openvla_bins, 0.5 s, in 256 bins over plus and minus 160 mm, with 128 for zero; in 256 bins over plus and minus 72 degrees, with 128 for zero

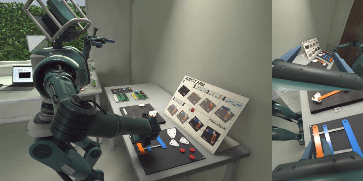R 14 248 737, -20 54 82, 95 -9 30, 30. L -207 -342 1081, 80 29 -53, -61 38 -70, 110. Base. Camera 523, 2 -93 -36

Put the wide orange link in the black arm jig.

127 133 131 128 128 128 70 128 128 128 128 128 128 255 128 128 128
